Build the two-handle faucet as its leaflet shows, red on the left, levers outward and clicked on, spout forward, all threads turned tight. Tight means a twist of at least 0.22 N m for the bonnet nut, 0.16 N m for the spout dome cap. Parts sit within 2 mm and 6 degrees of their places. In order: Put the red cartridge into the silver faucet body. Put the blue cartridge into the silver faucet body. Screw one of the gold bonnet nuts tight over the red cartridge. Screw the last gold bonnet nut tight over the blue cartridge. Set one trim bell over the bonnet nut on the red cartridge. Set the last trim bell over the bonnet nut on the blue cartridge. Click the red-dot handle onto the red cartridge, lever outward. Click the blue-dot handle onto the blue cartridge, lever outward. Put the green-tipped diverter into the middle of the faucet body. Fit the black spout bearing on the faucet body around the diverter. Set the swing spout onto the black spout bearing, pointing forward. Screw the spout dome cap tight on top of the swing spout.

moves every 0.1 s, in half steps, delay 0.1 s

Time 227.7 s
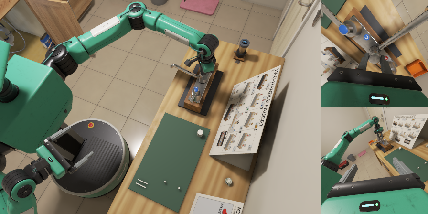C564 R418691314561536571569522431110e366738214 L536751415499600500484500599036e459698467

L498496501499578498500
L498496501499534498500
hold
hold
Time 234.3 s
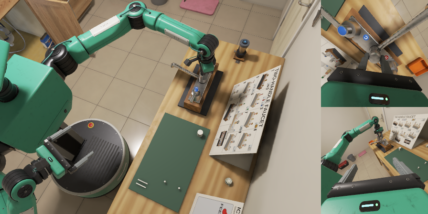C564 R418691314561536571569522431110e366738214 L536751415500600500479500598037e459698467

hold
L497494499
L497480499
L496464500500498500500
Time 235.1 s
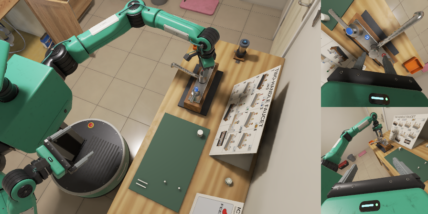C564 R418691314561536571569522431110e366738214 L535740415498600499474500596052e458695467

L470472498495468512500
L470476498495468512500
L469478497493468513500
L469480494492468511500
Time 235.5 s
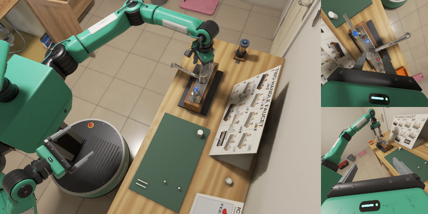C564 R418691314561536571569522431110e366738214 L529734415489599494452500587052e457693468

L469480497492468511500e488496516
L469478497491468512500e486496517
L469478494490468510500e488498516
L472478495489468508500
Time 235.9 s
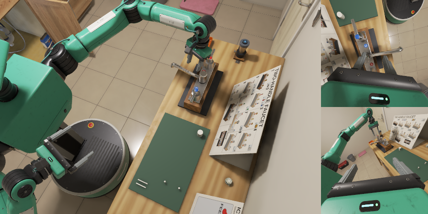C564 R418691314561536571569522431110e365738214 L522730414483597484431500573052e454693472

L472478495489468508500
L470478496489468508500
L471478493488468507500
L472478495488468507500
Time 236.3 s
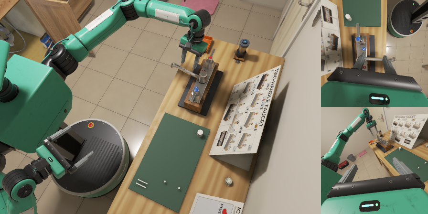C564 R418691314561536571569522431110e366738214 L517725413483594472416500553052e450694478

L475478495487468505500
L475478495487468505500
L477480495488472504500
L479482495490476503500
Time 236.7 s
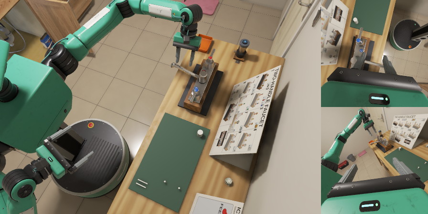C564 R418691314561536571569522431110e366738214 L511721412487590459405500531052e444696485

L485488497494484501500
L489492497496490500500
hold
L497496499
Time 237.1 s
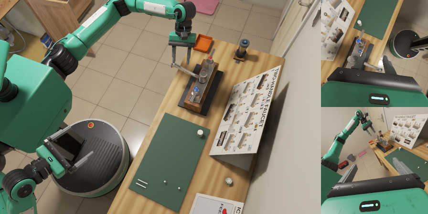C564 R418691314561536571569522431110e366738214 L508719412492588453402501517052e440697489

L497496499500500500500
hold
hold
hold
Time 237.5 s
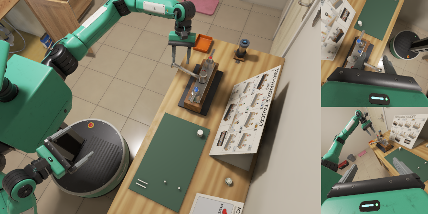C564 R418691314561536571569522431110e366738214 L508719412492588453401500517052e440697489

hold
hold
L497498499
hold
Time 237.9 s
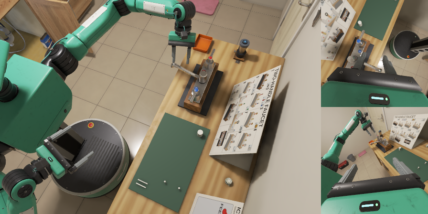C564 R418691314561536571569522431110e366738214 L508719412492588453401500517052e440697489

done
